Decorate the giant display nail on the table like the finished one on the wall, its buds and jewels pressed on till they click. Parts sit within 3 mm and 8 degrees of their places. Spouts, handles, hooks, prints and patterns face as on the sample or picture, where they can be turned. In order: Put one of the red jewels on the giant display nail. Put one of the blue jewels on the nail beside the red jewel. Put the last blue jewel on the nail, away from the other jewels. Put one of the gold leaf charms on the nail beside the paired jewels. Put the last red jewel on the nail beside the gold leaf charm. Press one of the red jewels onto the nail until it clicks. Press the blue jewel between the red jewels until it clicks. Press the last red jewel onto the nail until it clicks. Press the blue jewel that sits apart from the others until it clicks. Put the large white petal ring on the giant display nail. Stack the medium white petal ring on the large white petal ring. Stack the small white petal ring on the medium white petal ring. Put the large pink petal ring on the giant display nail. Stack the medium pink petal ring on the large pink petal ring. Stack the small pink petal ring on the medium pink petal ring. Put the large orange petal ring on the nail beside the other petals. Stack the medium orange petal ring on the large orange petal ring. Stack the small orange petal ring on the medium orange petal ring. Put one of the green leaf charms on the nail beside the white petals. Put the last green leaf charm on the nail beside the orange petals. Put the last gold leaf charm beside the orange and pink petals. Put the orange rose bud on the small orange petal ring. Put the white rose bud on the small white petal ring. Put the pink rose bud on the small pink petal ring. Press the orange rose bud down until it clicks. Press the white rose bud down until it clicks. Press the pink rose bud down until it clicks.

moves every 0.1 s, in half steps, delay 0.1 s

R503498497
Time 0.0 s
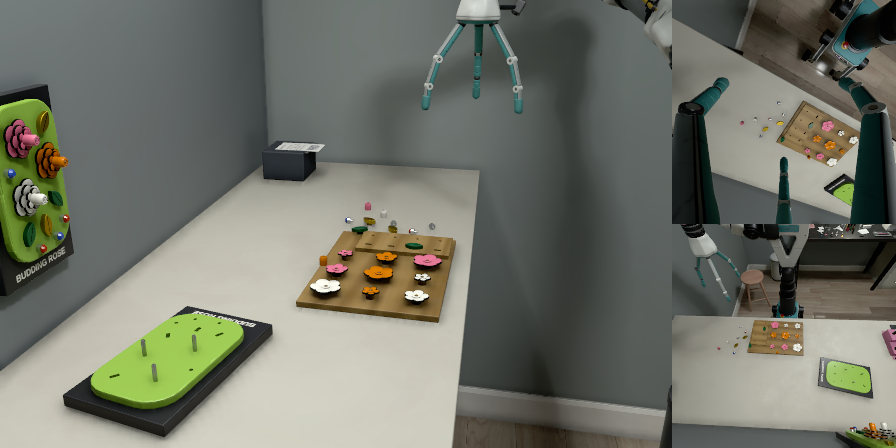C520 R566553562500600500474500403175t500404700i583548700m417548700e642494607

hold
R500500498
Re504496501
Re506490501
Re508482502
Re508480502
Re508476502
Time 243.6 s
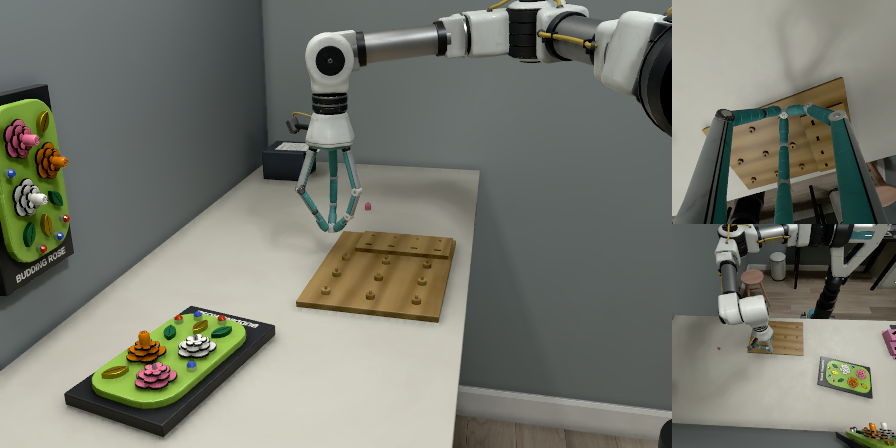C520 R496600520500600500592500538010t500488699i510505700m490505699e583516535

R439488366498522502500i491496497m508495497
R441488367498522502500
R441488367500524500500
R441488367500524500500e403490457
R439486366500524500500e402486450
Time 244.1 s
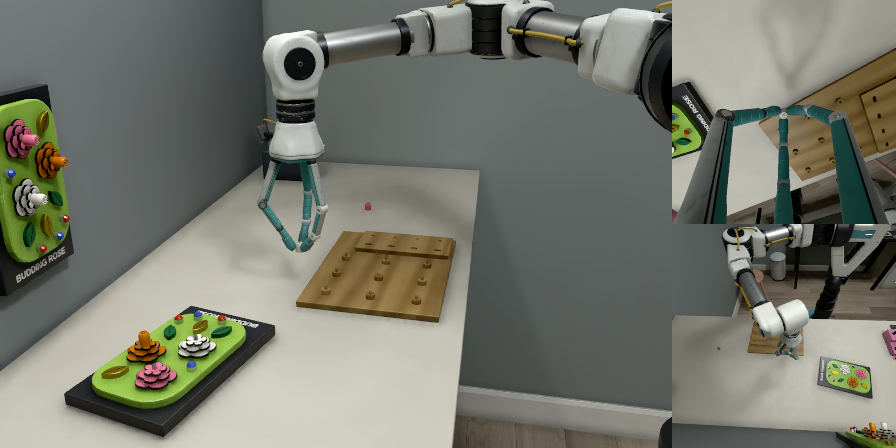C520 R483598493500600500597500522010t500488699i510506700m490505699e564514529

R438488368500524502500t500503499i495497498m506497498e403484445
R438488368500524500500e401490436
R440488369500524502500
R441488367500522502500t500504499
R441490367500522502500
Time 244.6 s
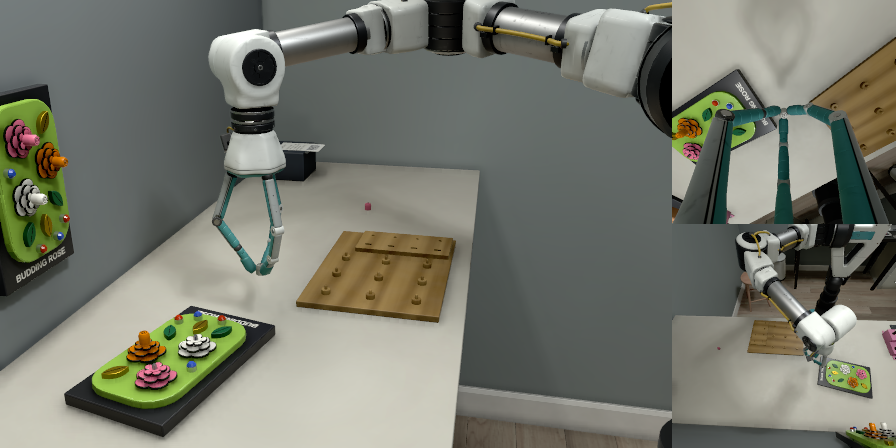C520 R470596467500600500600500506011t500488699i510506700m490505699e543511516

R441492367500524500500
R440494369500524500500
R444500378500522500500
R453508394500518502500
R466516421500514502500e458508440
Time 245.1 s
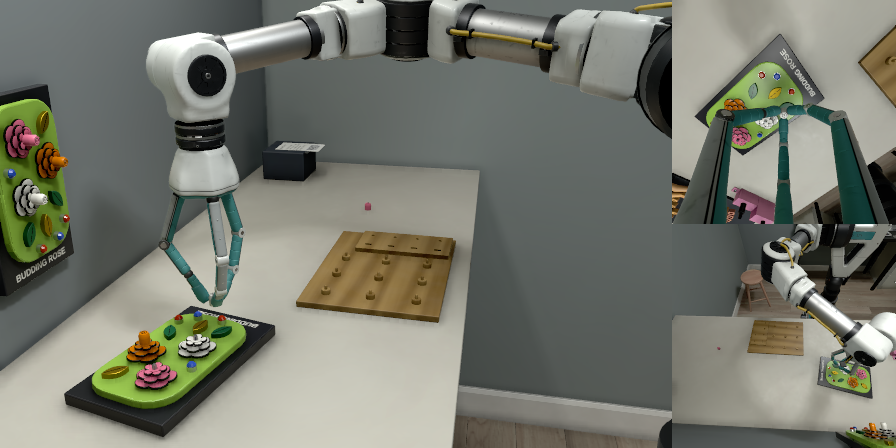C520 R458596442500600500600500490011t500488699i510506700m490505699e526512497

R478520448
hold
R496508489
hold
hold
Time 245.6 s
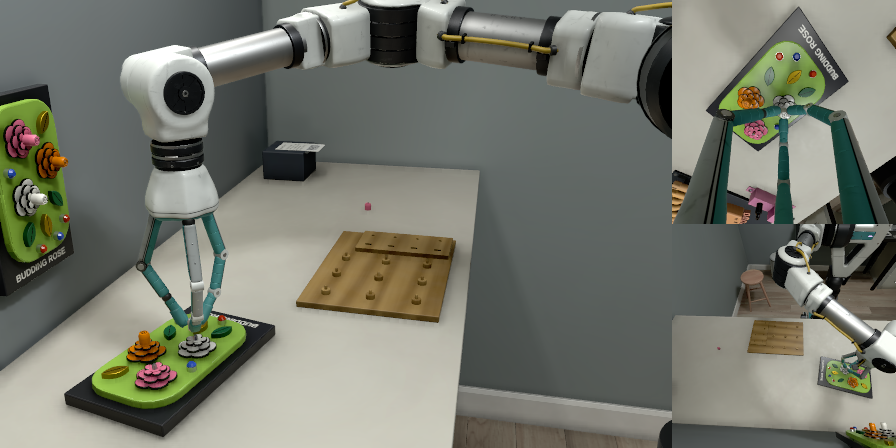C520 R455599435500600500599500487011t500488699i510506700m490505699e522513492

R502498498
Ri495496498m506498498
hold
hold
hold
R502498498
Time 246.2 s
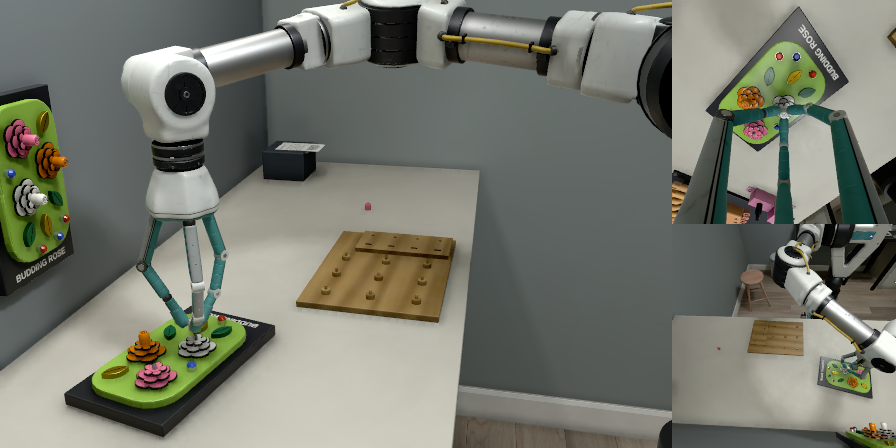C520 R455599435500600500599500487011t500488699i510505700m490506699e523513492

Ri493497497m506497498
hold
hold
R503502497m506496498
R505506495t500505498i493496497
R506510493m507496497
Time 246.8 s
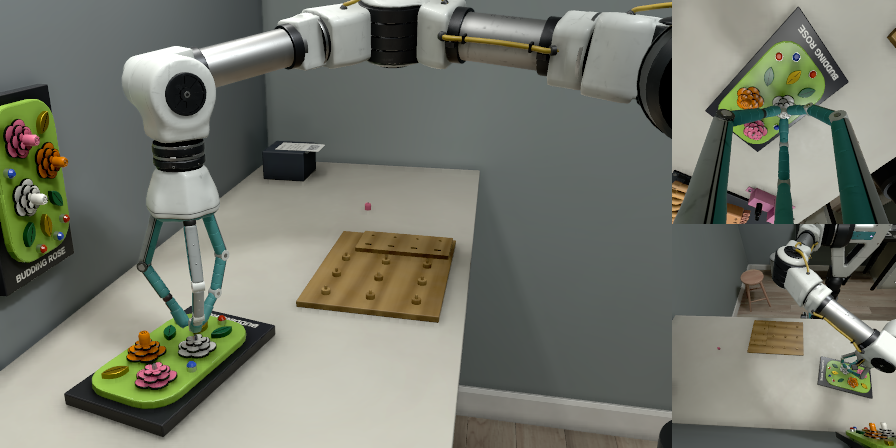C520 R455599435500600500599500487010t500488699i510506699m490505699e523513492

R506510493
R503508495
R501508496
R500506498
Rt500504499i495497498m506498498
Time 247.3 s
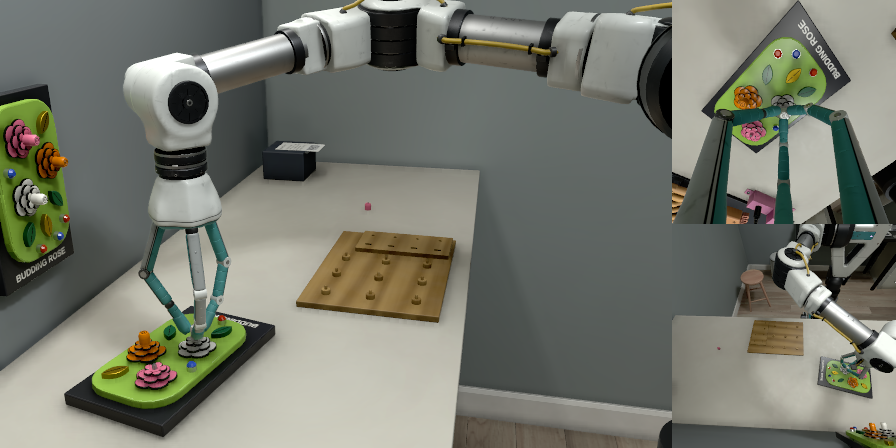C520 R455601435500600500599500487010t500488699i510506699m490505699e522514492

Rt500501500i498499500m502499500
Rt500499500i500501500m499500500
R502498498t500499500i501501500m499501500
Rt500498500i502501500m498501500
Rt500498500i502501500m498501500
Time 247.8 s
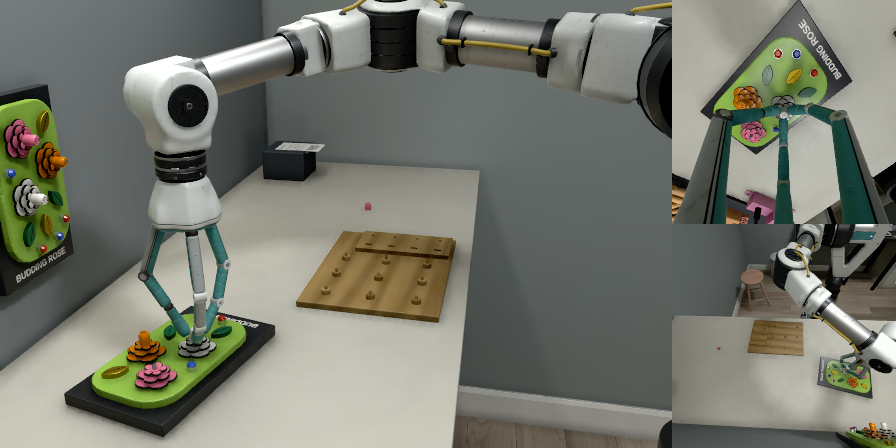C520 R455602435500600500599500487013t500486699i511506699m489506699e522514492

Rt500497500i503501500m497501500
Rt500498500i503502500m497502500
Rm498502500
Rt500499500
hold
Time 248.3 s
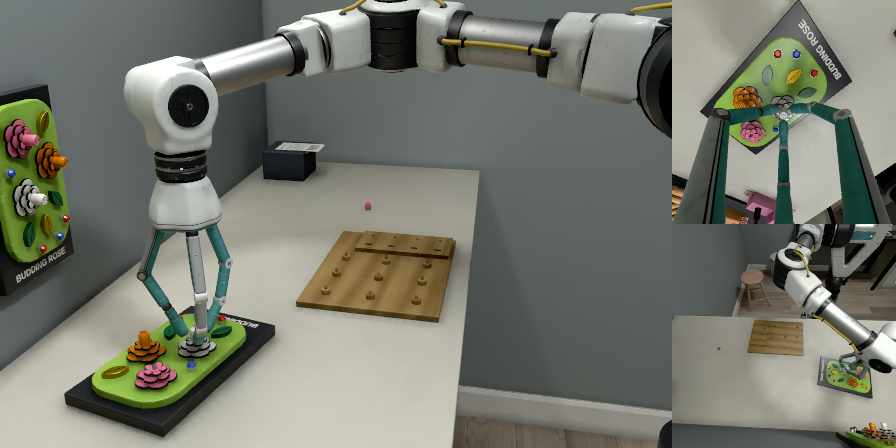C520 R455602435500600500599500487022t500482699i515509699m485508700e522514492

hold
R500480498
R503462503
R513442527500502500500
R526436559t500499500i501501500m499501500
R539448594
R547466616500502500500
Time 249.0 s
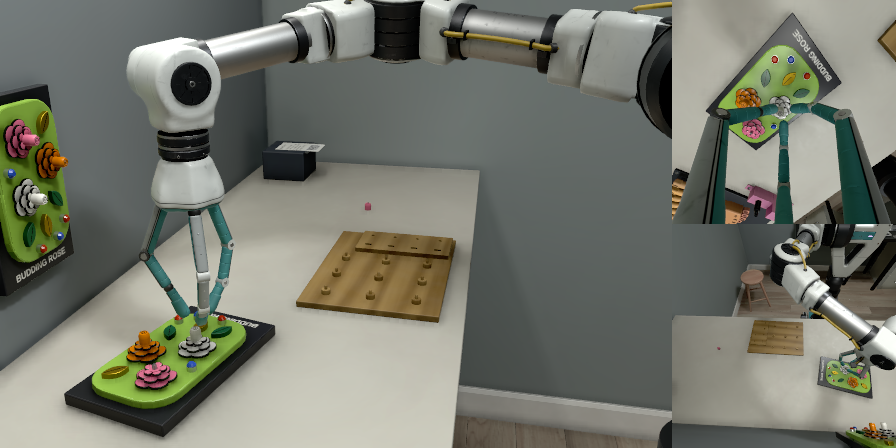C520 R457594440500600500599500486023t500482699i516509700m484509700e528510499

R552486628500504498500
R553496632
R553502632502504498500e583502579
R555504633e588506576
R556504631502504500500e589506570
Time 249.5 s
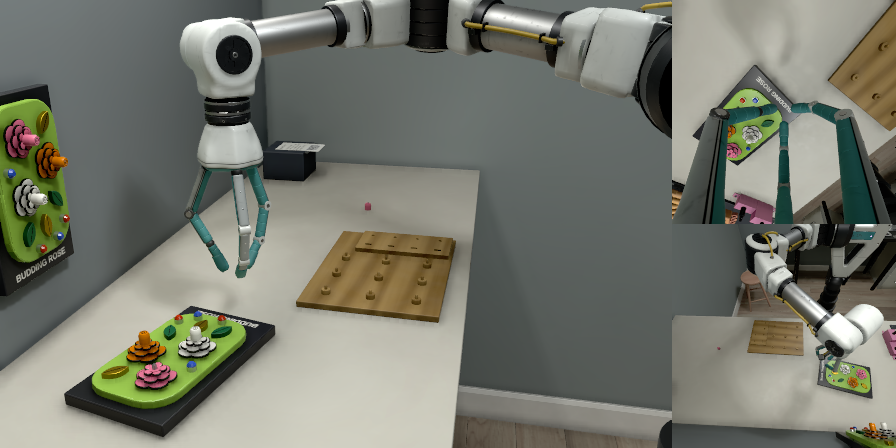C520 R468592467500600500599500484024t500481699i516510700m484509700e544510516

R554506630e589510564
R553506632
R553506632500502498500
R553504632500504498500
R554504630
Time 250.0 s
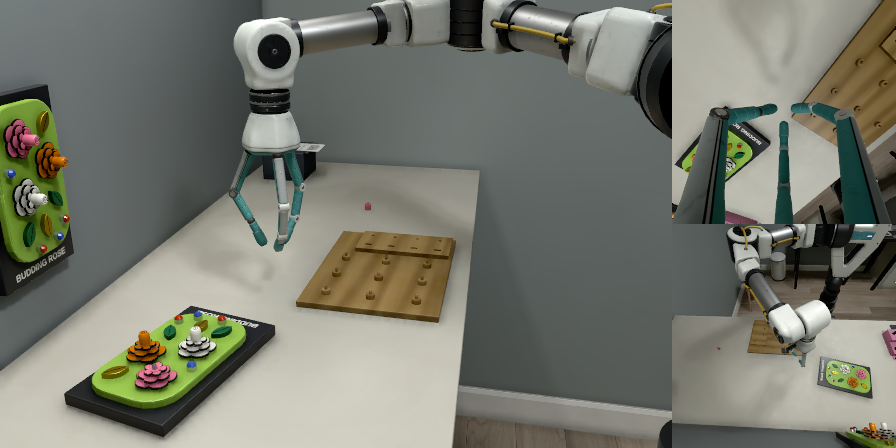C520 R479593494500600500598500482024t500481699i516510700m484509700e563512528

R554504630
R553504632500502500500e579512531
R553504632500504500500e572512526
R553504632e571510521
R554504630502504500500e562512517
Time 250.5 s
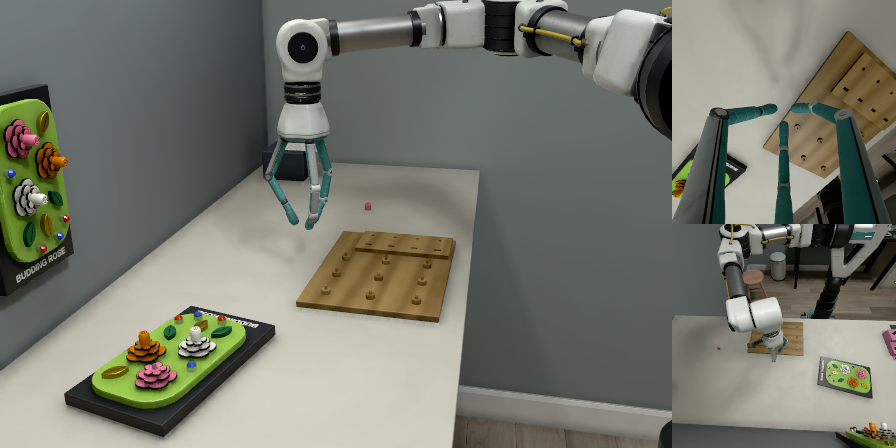C520 R490595521500600499598500480024t500481699i516510700m484509700e579514535

R556504631e556510514
R554506630502504500500
R553504632
R553504632
R553504632502502500500
